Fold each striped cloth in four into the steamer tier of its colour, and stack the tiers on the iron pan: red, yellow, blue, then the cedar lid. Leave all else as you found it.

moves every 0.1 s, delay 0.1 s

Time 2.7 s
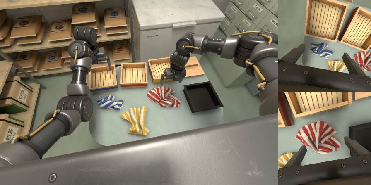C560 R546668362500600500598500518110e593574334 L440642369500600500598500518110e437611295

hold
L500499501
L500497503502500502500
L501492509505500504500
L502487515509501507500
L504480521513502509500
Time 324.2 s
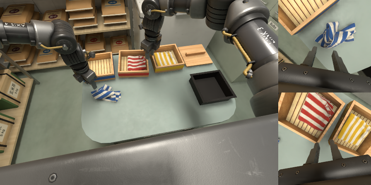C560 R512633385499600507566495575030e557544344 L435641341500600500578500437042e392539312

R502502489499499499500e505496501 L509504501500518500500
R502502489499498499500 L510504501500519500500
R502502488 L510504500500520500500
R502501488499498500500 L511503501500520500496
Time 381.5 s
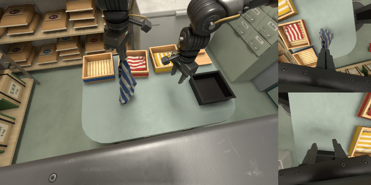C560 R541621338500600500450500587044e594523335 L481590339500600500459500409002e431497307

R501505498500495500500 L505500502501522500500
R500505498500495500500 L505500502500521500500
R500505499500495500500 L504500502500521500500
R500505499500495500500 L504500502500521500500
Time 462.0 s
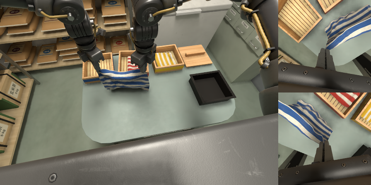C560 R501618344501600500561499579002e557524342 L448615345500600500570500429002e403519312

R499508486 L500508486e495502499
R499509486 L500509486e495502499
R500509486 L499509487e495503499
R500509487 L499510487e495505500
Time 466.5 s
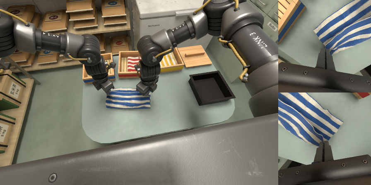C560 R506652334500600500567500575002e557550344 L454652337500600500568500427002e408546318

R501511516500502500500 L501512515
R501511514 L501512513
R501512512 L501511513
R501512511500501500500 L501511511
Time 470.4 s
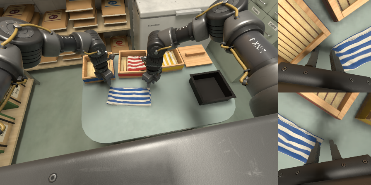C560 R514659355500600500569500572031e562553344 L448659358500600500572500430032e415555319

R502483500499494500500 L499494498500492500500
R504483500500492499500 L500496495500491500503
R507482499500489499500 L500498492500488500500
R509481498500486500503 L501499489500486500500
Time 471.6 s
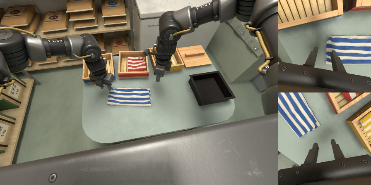C560 R524640353500600500524500597037e574535343 L449657344500600500598500480038e404558315

R509489498500488500500 L501500486500488500500e495501499
R506491499500491500500 L501500490500491500503
R504495499 L500500494500494500500
R502498500500498499500 L500500498
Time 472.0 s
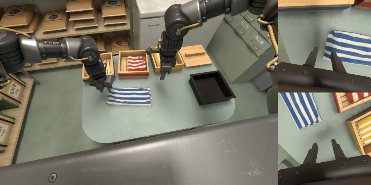C560 R527635353500600500509500600040e577531342 L449656340500600500600500495038e402558315

R500500499
hold
hold
R500500500
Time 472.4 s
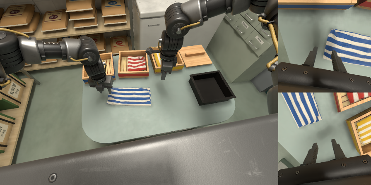C560 R528634353501600500508500600040e577531342 L449657339500600500600500496041e402558315

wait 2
L503504500500501499500
L506508501500501499503
L508512501500501498500
L509513502500501498503
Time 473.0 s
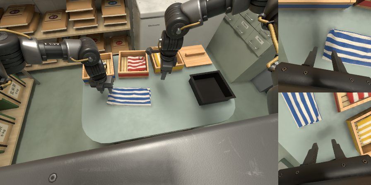C560 R528634353501600500508500600040e577531342 L451658340501600500600499495044e403560315

L508513502500501498500
L507512502
L504511501
L503510500
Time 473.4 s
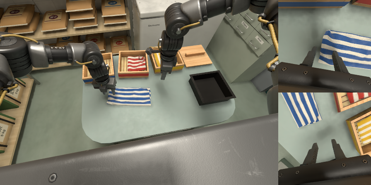C560 R528635353501600500508500600040e577531342 L454663340503600500600497494046e406564315

L501508500
L501507500
L501507500
L501505500
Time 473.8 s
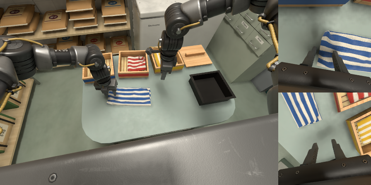C560 R528635353501600500508500600040e577531342 L454666340503600500600497494046e407566315

L500503500
hold
hold
hold
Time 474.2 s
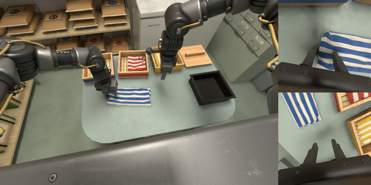C560 R528635353501600500508500600040e577531342 L454668340503600500600497494046e407567315

hold
L500501500
L500502500
L500503499
L500503499
L500503500
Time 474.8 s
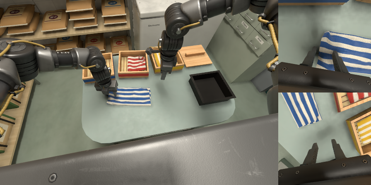C560 R528635353501600500508500600040e577531342 L454668340503600500600497494046e407567315

L500502500
L501502500
L501502500500500500495
L502503500
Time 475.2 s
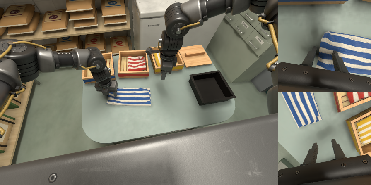C560 R528635353501600500508500600040e577531342 L454669340503600500600497494046e407568315

L503503499500500500492
L503502499
L502502499500500500493
L503503500
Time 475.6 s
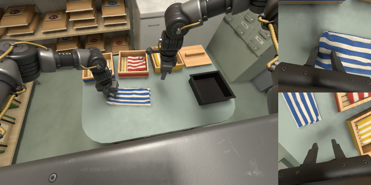C560 R527635353501600500508500600040e577531342 L456669340503600500600497494030e408568315

L503502500500500500495
L503502499
L503502499500500500496
L503503499
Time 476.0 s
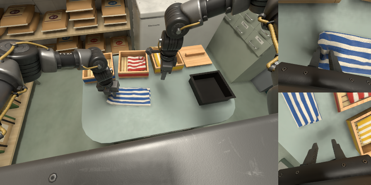C560 R527635353501600500508500600040e577531342 L457669340504600500600496494020e409568315

L503502499500500501494
L503502499
L502503499
hold
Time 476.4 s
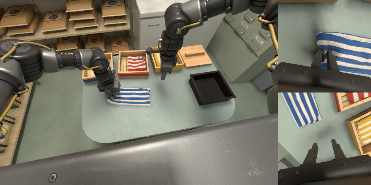C560 R527634353501600500508500600040e577531342 L458669340503600500600497494014e410568315

hold
hold
L500500500499500500503
L500498500499500500497
L500496500
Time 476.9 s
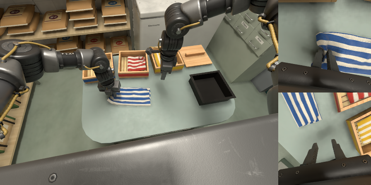C560 R528635353501600500508500600040e577531342 L458669340503600500600497494016e410568315

L500494500
hold
L500497500
hold
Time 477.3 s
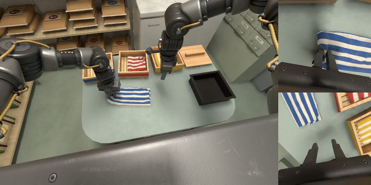C560 R528634353501600500508500600040e577531342 L458667340503600499600497494011e410567316

L500499500500500500496
hold
L500499499500500500503
hold
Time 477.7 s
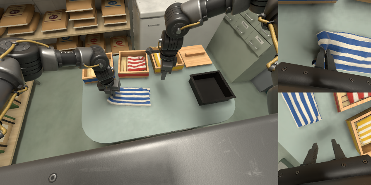C560 R528635353501600500508500600040e577531342 L458667340503600499600497494005e410567315

L500500500500500500495
hold
hold
hold
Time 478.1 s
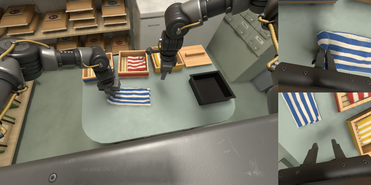C560 R528635353501600500508500600040e577531342 L458667340503600499600497494003e410567315

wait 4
L503493500
L506486499
L509479499501500501500
L510477498
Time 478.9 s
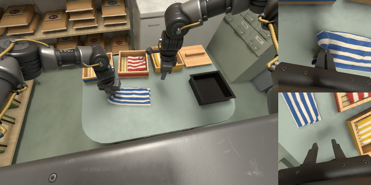C560 R528635353501600500508500600040e577531342 L459664340503600499600497494003e410565316

L511474499
L511472500500500501500
L510472500500500502500
L509471500e509478505
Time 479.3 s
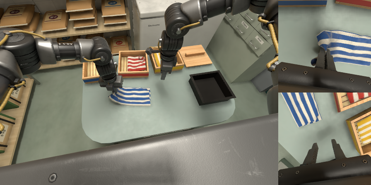C560 R528635353501600500508500600040e577531342 L463654340501600501600499494003e413559318

L508472500
L507472501
L507473502500501500500
L507472503e506475502
